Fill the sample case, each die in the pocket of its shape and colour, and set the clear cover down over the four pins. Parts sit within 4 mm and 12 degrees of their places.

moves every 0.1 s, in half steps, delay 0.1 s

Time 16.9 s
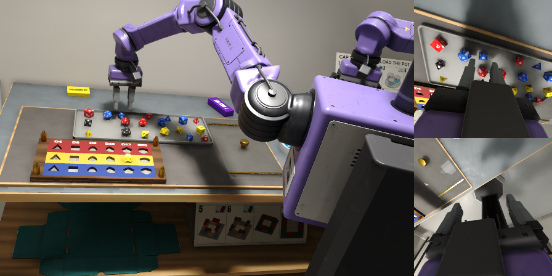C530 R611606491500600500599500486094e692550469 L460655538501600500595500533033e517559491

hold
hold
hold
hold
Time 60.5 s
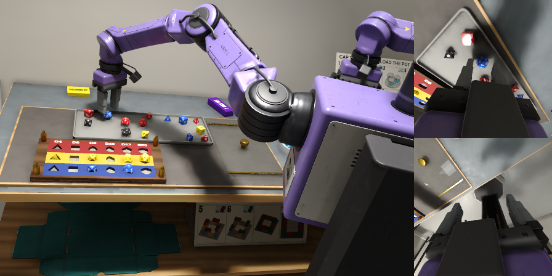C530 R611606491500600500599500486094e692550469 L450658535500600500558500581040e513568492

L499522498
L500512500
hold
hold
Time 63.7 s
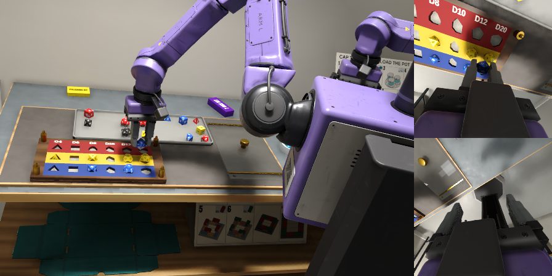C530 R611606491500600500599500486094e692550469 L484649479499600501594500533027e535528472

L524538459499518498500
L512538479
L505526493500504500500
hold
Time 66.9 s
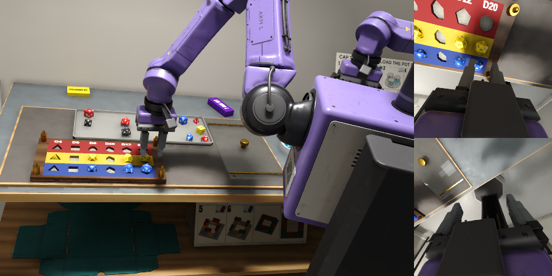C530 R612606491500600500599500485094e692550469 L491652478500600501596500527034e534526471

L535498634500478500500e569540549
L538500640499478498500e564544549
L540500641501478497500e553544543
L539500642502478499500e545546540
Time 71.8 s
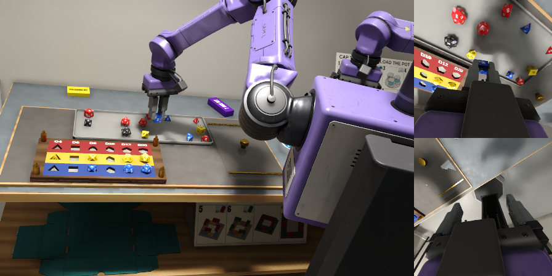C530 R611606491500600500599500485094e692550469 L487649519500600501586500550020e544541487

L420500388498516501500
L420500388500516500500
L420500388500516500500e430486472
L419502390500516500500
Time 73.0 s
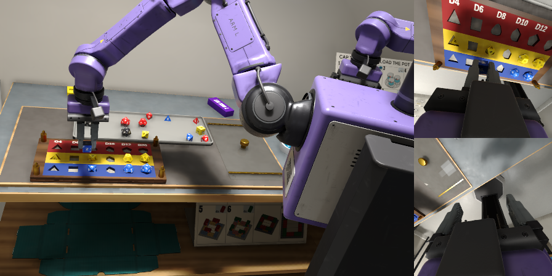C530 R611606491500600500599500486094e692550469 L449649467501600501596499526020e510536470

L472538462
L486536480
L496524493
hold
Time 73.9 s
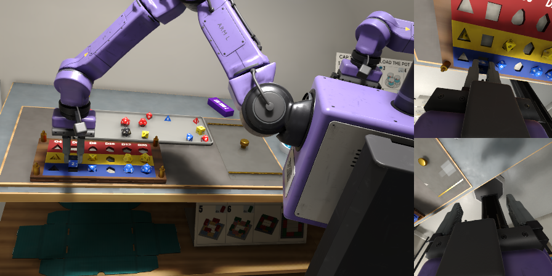C530 R611606491500600500599500485094e692550469 L444656461500600500598500522020e502540467

L500522500501500502500
L500520500
L500518500
L502516499
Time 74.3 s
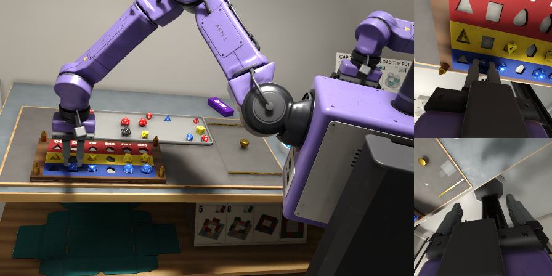C530 R611606491500600500599500486094e692550469 L444659461500600500598500522020e500542466

L500512500
L500510500
hold
hold
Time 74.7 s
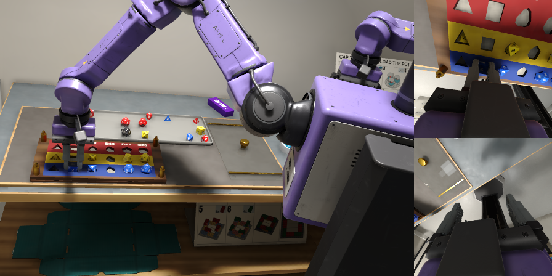C530 R611606491500600500599500486094e692550469 L444661461499600500598500522020e499543466

hold
L500500500500500500510
L500500500500500500507
L500498500
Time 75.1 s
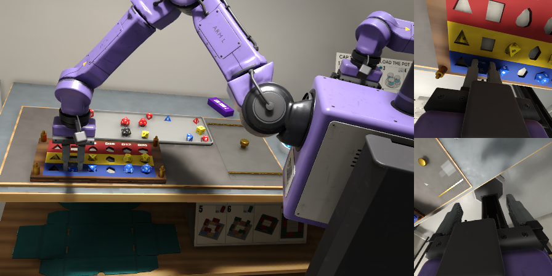C530 R611606491500600500599500485094e692550469 L444661461499600500598501522030e499543466

L502488499
L502474499
L505456506
L509444518
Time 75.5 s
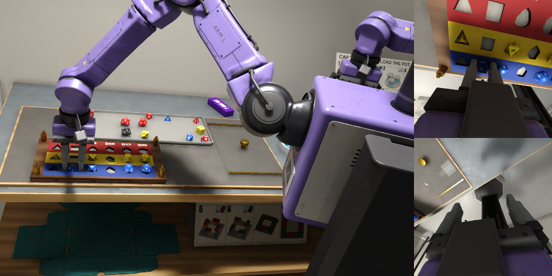C530 R611606491500600500599500486094e692550469 L444660461499600500598500522027e500542466

L521450543
L532466569500502500512e549484532
L545482596e554494542
L552492615e557502548
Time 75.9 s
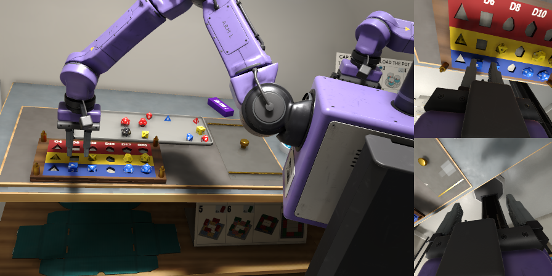C530 R611606491500600500599500486094e692550469 L447652466499600500598501522039e506538468

L557498626e557506548
L562500630e557510548
L564500629e556512546
L562500630e555516544
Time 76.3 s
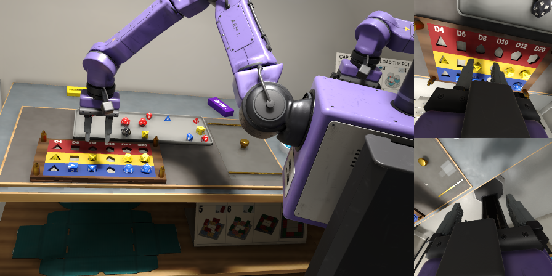C530 R611606491500600500599500486094e692550469 L455652484499600500598501521039e515538476

L562498630e554520542
L562498630e551524540
L563500632502502499500e548528539
L562500630e543532537
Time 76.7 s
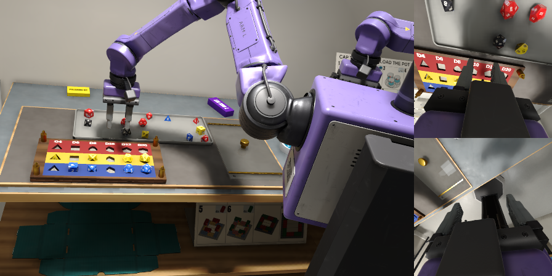C530 R611606491500600500599500486094e692550469 L465651505499600500598501521039e524541483

L559506625e537536535
L554512614e529540532
L544520590e519540529
L532524565e509534522
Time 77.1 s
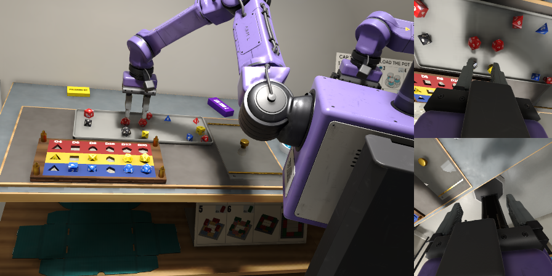C530 R611606491500600500599500486094e692550469 L474652525499600500598501520039e531547489

L518520536e503522514
Le499512507
L503504505
hold
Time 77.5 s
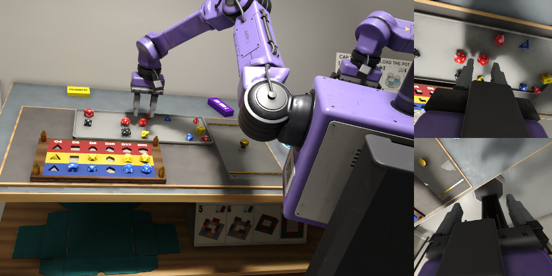C530 R611606491500600500599500485094e692550469 L478655533499600500598500520039e532551492

hold
hold
L500510500
L500520500
L500530500499500498500
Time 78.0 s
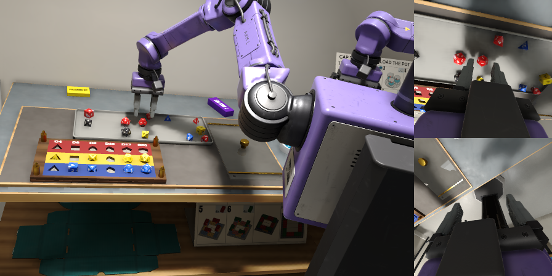C530 R611606491500600500599500485094e692550469 L478656533500600501598500520039e532551492

L499534498
L499530498
L500522500
L500514500
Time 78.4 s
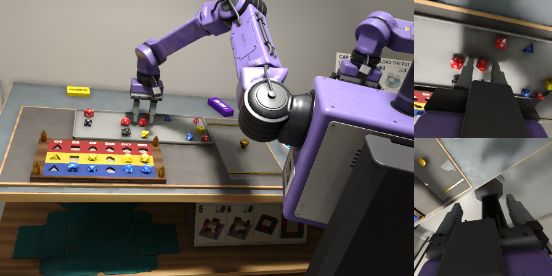C530 R611606491500600500599500486094e692550469 L478661533500600500598500520039e530554493

hold
hold
L500500500500500500484
hold
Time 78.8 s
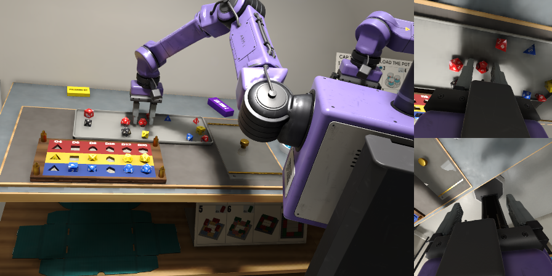C530 R611606491500600500599500485094e692550469 L478662533500600500598500520039e530555493

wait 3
L500500500500500500495
hold
hold
L502488499
L501474497
L499450494
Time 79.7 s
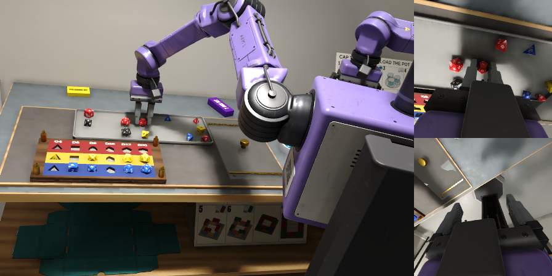C530 R611606491500600500599500486094e692550469 L478662533500600500598500520026e530555493

L499432485e518458482
L498430463
L493442436
L488464408
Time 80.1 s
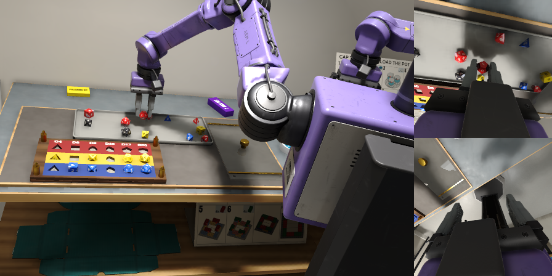C530 R611606491500600500599500486094e692550469 L478653532500600500598500520026e532549491

L485482389
L484494376500498500500e493454463
L484500372
L485502374
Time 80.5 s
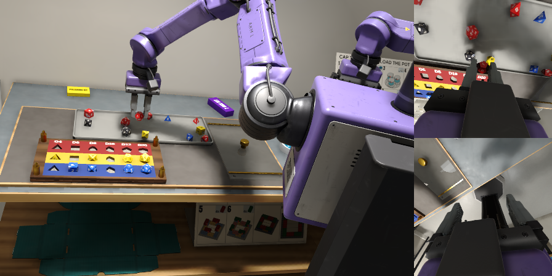C530 R611606491500600500599500486094e692550469 L476649516500600501598500520026e532540484

L486504382
L490516402
L492528426
L496538455
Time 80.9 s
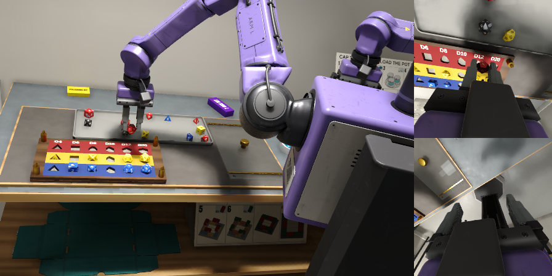C530 R611606491500600500599500486094e692550469 L473650497500600501598500521026e529534478

L497538477e479516508
L498528492e489514510
hold
hold
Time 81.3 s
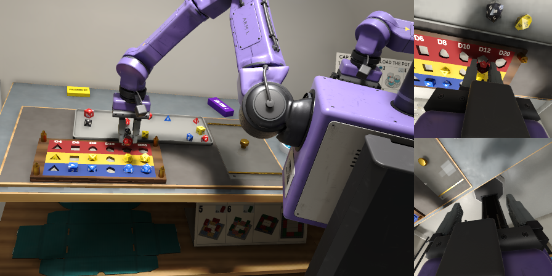C530 R611606491500600500599500485094e692550469 L473655491500600500598500521026e525536478

L500500500500498500500
hold
hold
hold
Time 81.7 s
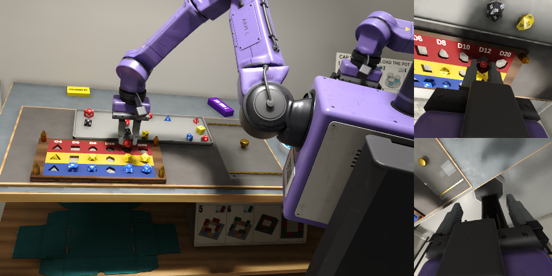C530 R611606491500600500599500485094e692550469 L473656491500600500598500522026e525536479

L501508502
L501516502
L500522500
L500520500
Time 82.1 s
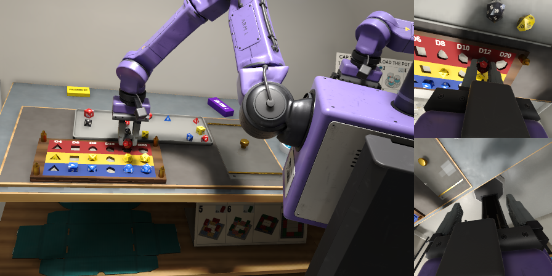C530 R611606491500600500599500486094e692550469 L473657492500600500598500522026e524537479

L500518500
L502514499
L502512499
L502510499
